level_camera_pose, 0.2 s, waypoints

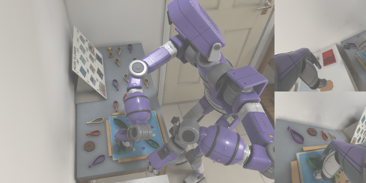R -78 1084 626, 1 100 -3, -81 2 59, 22, tips 15 21 125, 15 72 125, 7 45 63, -10 44 56. L 69 885 422, 0 100 -1, 90 0 43, 20, tips 15 -22 124, 15 -71 125, 7 -43 74, -10 -40 66. Base. Camera 1106, 0 74 68, 100 1 0
R481771406501600497419502559022t500500500i500500500m500500500r500500500 L517721356500600499590500543020t500500500i500500500m500500500r500500500 B500500500

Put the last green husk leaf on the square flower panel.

R480767406501600496419503559022m500499504r500498504 L517721356500600500590500543020t500499500 B499500500
